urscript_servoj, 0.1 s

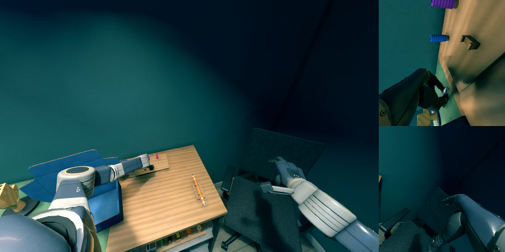R joints 65 68 -91 123 18 -67 62, 521 -198 1056, 42 0 -91, 91 1 42, 96, tips 15 -12 123, 23 106 124, 6 106 125, -10 40 66, -21 39 60. L joints 53 66 -113 50 26 -77 56, 455 590 815, -56 50 -66, -69 -72 4, 2, tips 16 -35 124, 16 -58 125, 7 -45 63, -10 -42 56, -22 -42 51. Torso joints 624. Base. Head 18 33. Camera 119 28 1505, 80 26 -55, 31 -95 0
servoj([1.1264, 1.1877, -1.5829, 2.1432, 0.3132, -1.1674, 1.0882]) # right
rq_move(0) # right
set_thumb([0.015, -0.012, 0.123]) # right
set_index([0.023, 0.106, 0.124]) # right
set_middle([0.006, 0.106, 0.125]) # right
set_ring([-0.010, 0.040, 0.066]) # right
set_little([-0.021, 0.039, 0.060]) # right
servoj([0.9319, 1.1509, -1.9757, 0.8668, 0.4501, -1.3355, 0.9857]) # left
rq_move(250) # left
set_thumb([0.016, -0.035, 0.124]) # left
set_index([0.016, -0.058, 0.125]) # left
set_middle([0.007, -0.045, 0.063]) # left
set_ring([-0.010, -0.042, 0.056]) # left
set_little([-0.022, -0.042, 0.051]) # left
set_torso([0.624])
set_base([0.000, 0.000, 0.0000])
set_head([0.3104, 0.5800])

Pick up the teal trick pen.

servoj([1.1270, 1.1870, -1.5840, 2.1432, 0.3121, -1.1667, 1.0884]) # right
servoj([0.9645, 1.1671, -2.0268, 0.9935, 0.4233, -1.3559, 1.0173]) # left
rq_move(255) # left
set_thumb([0.017, -0.045, 0.120]) # left
set_index([0.018, -0.049, 0.122]) # left
set_ring([-0.011, -0.042, 0.056]) # left
set_little([-0.021, -0.041, 0.052]) # left
